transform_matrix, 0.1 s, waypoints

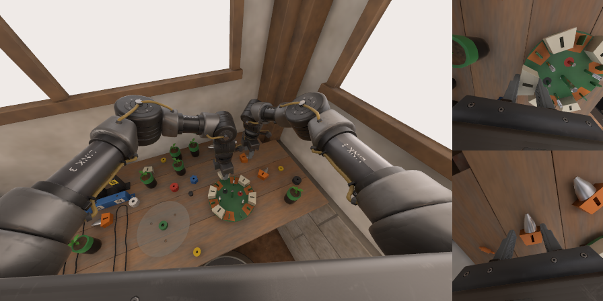R 646 -152 880, 0 0 -100, -97 -25 0, 50. L 495 -12 914, 0 1 -100, -96 -29 0, 31. Base. Head -3 50. Camera 127 -5 1524, 64 -3 -77, -5 -100 0
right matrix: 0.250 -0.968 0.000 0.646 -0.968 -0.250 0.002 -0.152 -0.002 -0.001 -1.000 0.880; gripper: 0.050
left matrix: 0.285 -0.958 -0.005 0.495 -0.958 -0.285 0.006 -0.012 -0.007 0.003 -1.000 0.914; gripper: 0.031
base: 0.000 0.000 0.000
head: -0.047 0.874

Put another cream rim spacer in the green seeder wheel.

right matrix: 0.247 -0.969 0.003 0.646 -0.969 -0.247 -0.001 -0.150 0.001 -0.003 -1.000 0.881
left matrix: 0.305 -0.952 -0.002 0.496 -0.952 -0.305 0.004 -0.013 -0.005 0.001 -1.000 0.903; gripper: 0.000
head: -0.046 0.873
